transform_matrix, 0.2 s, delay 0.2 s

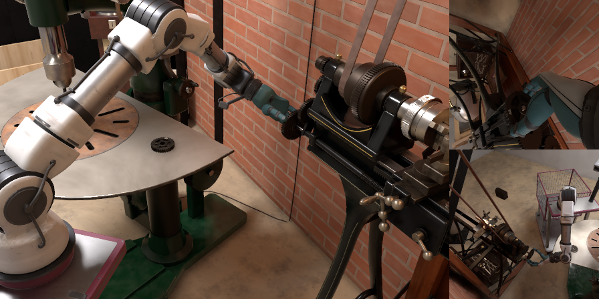R 799 -548 945, -69 -72 0, 55 -53 -65, 78, tips 15 -1 125, 21 92 126, 4 92 125, -12 87 122. Camera -241 -648 1568, 80 22 -56, 27 -96 0
matrix: -0.467 0.553 -0.690 0.799 0.446 -0.527 -0.723 -0.548 -0.764 -0.645 0.000 0.945; gripper: 0.078; thumb: 0.015 -0.001 0.125; index: 0.021 0.092 0.126; middle: 0.004 0.092 0.125; ring: -0.012 0.087 0.122

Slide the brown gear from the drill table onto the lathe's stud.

matrix: -0.467 0.552 -0.691 0.791 0.446 -0.527 -0.723 -0.556 -0.763 -0.646 0.000 0.945; gripper: 0.063; thumb: 0.015 0.029 0.124; index: 0.020 0.072 0.126; middle: 0.004 0.081 0.124; ring: -0.012 0.083 0.122
